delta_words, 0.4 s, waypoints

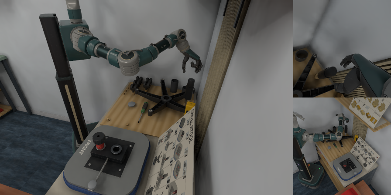R 278 414 897, 0 99 -13, 100 1 5, 60, tips 15 10 124, 24 84 125, 6 85 126, -10 40 66, -21 39 60. Base. Camera 1429, 1 57 82, 100 -2 0

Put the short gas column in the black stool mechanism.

R right 19 down 28 away 6 tipnear 1 ccw 4 open 1t500500500i501500500m500500500r500499499l500500499 B500500500
